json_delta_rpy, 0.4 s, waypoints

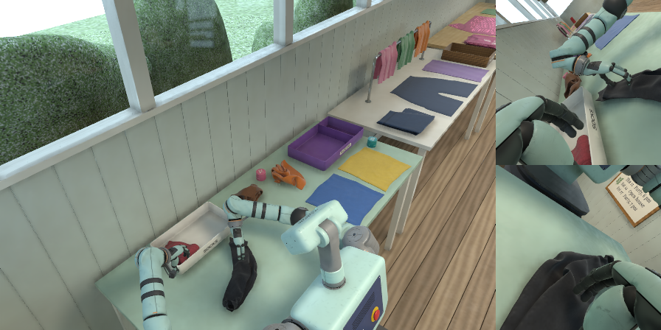R 549 -84 42, -4 4 -100, -72 69 6, 54, tips 13 6 104, 18 72 105, 3 73 105. L 603 172 181, 4 -17 -98, -26 95 -18, 52, tips 13 -7 105, 18 -72 105, 3 -72 105. Base. Camera -195 640 1267, 55 -59 -59, -76 -65 -5

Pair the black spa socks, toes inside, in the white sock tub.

{"right": {"position": {"x": 0.1, "y": 0.2, "z": -26.1}, "rotation": {"roll": -0.2, "pitch": 0.0, "yaw": 0.4}, "thumb": {"thumb_x": 0.0, "thumb_y": -0.3, "thumb_z": 0.0}, "index": {"index_x": -0.1, "index_y": -0.5, "index_z": 0.0}, "middle": {"middle_x": 0.0, "middle_y": -0.3, "middle_z": 0.0}}, "left": {"position": {"x": 1.6, "y": -0.2, "z": 0.2}, "rotation": {"roll": 0.0, "pitch": -0.2, "yaw": 0.1}, "thumb": {"thumb_x": 0.4, "thumb_y": -0.2, "thumb_z": 0.0}, "index": {"index_x": 0.0, "index_y": -0.2, "index_z": 0.0}, "middle": {"middle_x": 0.0, "middle_y": -0.2, "middle_z": 0.0}}, "base": {"forward": 0.0, "left": 0.1, "turn_left": 0.0}}
